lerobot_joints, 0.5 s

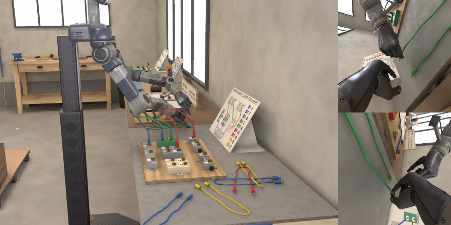R joints 17 36 -90 69 -14 -25 6, 541 71 897, 70 -9 -70, 21 97 8, 1, tips 11 36 124, 16 59 126, 6 44 69, -10 41 61, -21 40 55. L joints 53 50 -85 64 104 -48 -122, 583 180 944, 59 -14 -80, 12 99 -8, 13, tips 15 -27 124, 15 -67 125, 6 -43 74, -10 -40 66, -21 -39 59. Torso joints 741. Base. Camera 138 -2072 1524, 14 96 -25, 99 -14 -1
{"right_j1.pos": 17.5, "right_j2.pos": 36.0, "right_j3.pos": -90.0, "right_j4.pos": 68.7, "right_j5.pos": -14.5, "right_j6.pos": -25.0, "right_j7.pos": 6.5, "right_grip.pos": 1, "right_thumb_x.pos": 10.9, "right_thumb_y.pos": 35.9, "right_thumb_z.pos": 124.1, "right_index_x.pos": 16.3, "right_index_y.pos": 59.2, "right_index_z.pos": 125.7, "right_middle_x.pos": 6.2, "right_middle_y.pos": 43.6, "right_middle_z.pos": 69.0, "right_ring_x.pos": -9.6, "right_ring_y.pos": 40.7, "right_ring_z.pos": 60.8, "right_little_x.pos": -20.7, "right_little_y.pos": 40.2, "right_little_z.pos": 54.7, "left_j1.pos": 52.8, "left_j2.pos": 49.9, "left_j3.pos": -85.2, "left_j4.pos": 63.8, "left_j5.pos": 104.3, "left_j6.pos": -47.7, "left_j7.pos": -121.5, "left_grip.pos": 14, "left_thumb_x.pos": 15.5, "left_thumb_y.pos": -27.1, "left_thumb_z.pos": 124.0, "left_index_x.pos": 15.4, "left_index_y.pos": -67.2, "left_index_z.pos": 125.1, "left_middle_x.pos": 5.8, "left_middle_y.pos": -43.1, "left_middle_z.pos": 74.1, "left_ring_x.pos": -9.5, "left_ring_y.pos": -40.1, "left_ring_z.pos": 65.6, "left_little_x.pos": -21.3, "left_little_y.pos": -39.1, "left_little_z.pos": 59.4, "t1.pos": 740.9, "forward.pos": 0.0, "left.pos": 0.0, "turn_left.pos": 0.0}

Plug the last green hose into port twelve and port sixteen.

{"right_j1.pos": 33.4, "right_j2.pos": 35.5, "right_j3.pos": -101.2, "right_j4.pos": 79.8, "right_j5.pos": -12.6, "right_j6.pos": -26.6, "right_j7.pos": 2.5, "right_grip.pos": 0, "right_thumb_x.pos": 18.6, "right_thumb_y.pos": 66.2, "right_thumb_z.pos": 110.3, "right_index_x.pos": 21.6, "right_index_y.pos": 30.0, "right_index_z.pos": 111.6, "right_middle_x.pos": 6.3, "right_middle_y.pos": 43.8, "right_middle_z.pos": 64.2, "right_ring_x.pos": -9.6, "right_ring_y.pos": 41.2, "right_ring_z.pos": 57.3, "right_little_x.pos": -21.2, "right_little_y.pos": 41.1, "right_little_z.pos": 51.1, "left_j1.pos": 51.6, "left_j2.pos": 44.9, "left_j3.pos": -87.4, "left_j4.pos": 63.1, "left_j5.pos": 102.4, "left_j6.pos": -43.1, "left_j7.pos": -123.4, "left_grip.pos": 14, "left_thumb_x.pos": 15.4, "left_thumb_y.pos": -27.2, "left_thumb_z.pos": 124.0, "left_index_x.pos": 14.6, "left_index_y.pos": -67.1, "left_index_z.pos": 125.3, "left_middle_x.pos": 5.7, "left_middle_y.pos": -43.2, "left_middle_z.pos": 74.2, "left_ring_x.pos": -9.6, "left_ring_y.pos": -39.5, "left_ring_z.pos": 64.9, "left_little_x.pos": -21.1, "left_little_y.pos": -39.0, "left_little_z.pos": 59.4, "t1.pos": 740.7, "forward.pos": 0.0, "left.pos": -0.1, "turn_left.pos": 0.0}
